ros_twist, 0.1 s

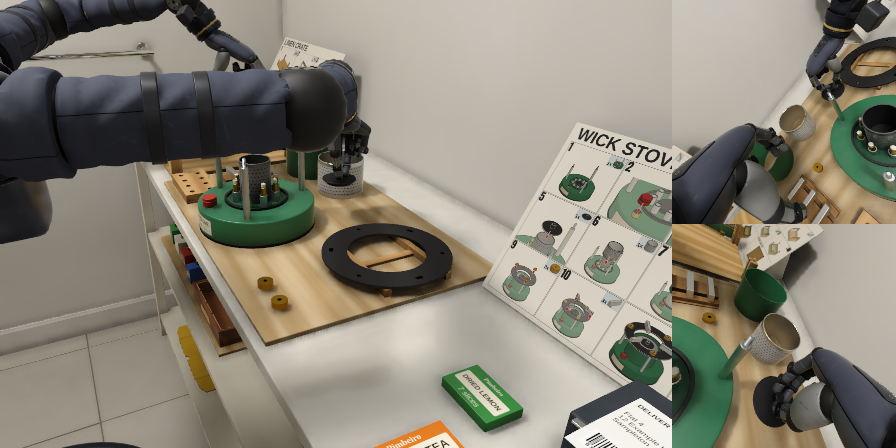R 647 7 114, 1 0 -100, 74 68 1, 5, tips 14 36 124, 24 58 126, 6 54 126, -10 42 58, -21 41 53. L 541 240 227, 0 0 -100, -90 44 0, 70, tips 15 -5 125, 24 -89 126, 7 -89 126, -10 -40 66, -21 -39 59. Base. Camera 103 -832 479, 49 76 -43, 85 -53 2

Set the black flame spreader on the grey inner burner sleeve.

right_twist: {linear: {x: -0.211, y: 0.043, z: 0.134}, angular: {x: 0.04, y: 0.00, z: 0.00}}
right_gripper: {position: 0.000}
right_thumb: {thumb_x: 0.000, thumb_y: 0.000, thumb_z: 0.000}
right_index: {index_x: 0.000, index_y: 0.000, index_z: 0.000}
right_middle: {middle_x: 0.000, middle_y: 0.000, middle_z: 0.000}
right_ring: {ring_x: 0.000, ring_y: 0.000, ring_z: 0.000}
right_little: {little_x: -0.003, little_y: 0.007, little_z: -0.011}
left_twist: {linear: {x: 0.000, y: 0.000, z: 0.000}, angular: {x: 0.00, y: 0.00, z: 0.00}}
left_gripper: {position: 0.070}
left_thumb: {thumb_x: 0.000, thumb_y: 0.000, thumb_z: 0.000}
left_index: {index_x: 0.000, index_y: 0.000, index_z: 0.000}
left_middle: {middle_x: 0.000, middle_y: 0.000, middle_z: 0.000}
left_ring: {ring_x: 0.000, ring_y: 0.000, ring_z: 0.000}
left_little: {little_x: 0.000, little_y: 0.000, little_z: 0.000}
cmd_vel: {linear: {x: 0.000, y: 0.000}, angular: {z: 0.00}}
